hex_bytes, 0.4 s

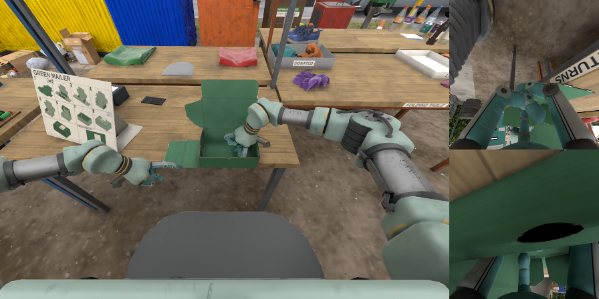R 53 557 467, -30 95 12, -75 -16 -64, 10, tips 0 1 147, 16 10 108, -17 9 108. L -249 562 324, 43 88 22, -77 23 59, 56, tips 0 -7 134, -17 10 96, -71 -41 147. Base. Head 0 50. Camera 1375, 0 77 64, 100 0 0

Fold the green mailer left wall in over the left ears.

7FF7FB804800800800D578007F280780080080080080080096D839AD08134D75F199B800800800800800800800800800800800800800800
